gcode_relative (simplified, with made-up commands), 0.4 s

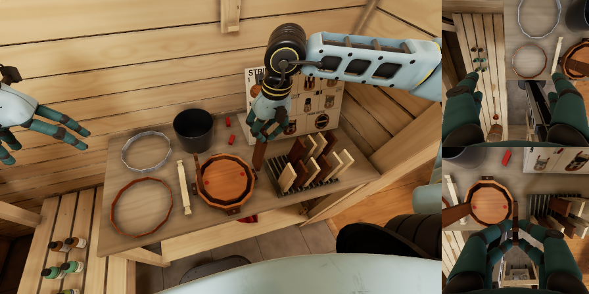R 407 -217 1075, 0 -2 -100, -1 -100 2, 6, tips 19 -11 130, 19 11 130, -19 11 130, -19 -11 130. L 435 265 1153, 0 0 -100, 0 -100 0, 112, tips 19 66 131, 19 -66 131, -19 -66 131, -19 66 131. Base. Head -15 54. Camera 124 -19 1461, 56 -15 -81, -26 -96 0

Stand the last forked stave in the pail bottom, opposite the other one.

T1 G91 G1 X-1.3 Y8.4 Z-16.7 A0.0 B0.0 C0.0 S0.0
T2 G91 G1 X-0.1 Y0.3 Z0.0
